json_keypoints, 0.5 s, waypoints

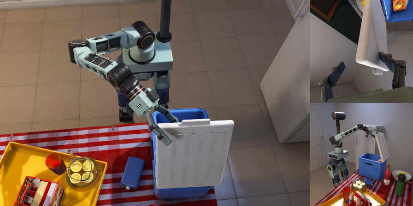R 676 62 646, 71 61 -35, -67 43 -61, 120. Camera 1095 -66 1602, -50 7 -86, 10 99 2
{"arm": {"points": [590.2, -10.8, 687.6, 722.4, 32.1, 688.3, 629.0, 92.4, 603.0]}}

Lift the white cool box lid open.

{"arm": {"points": [701.4, -46.1, 666.6, 829.9, 5.7, 656.6, 719.2, 85.1, 624.4]}}
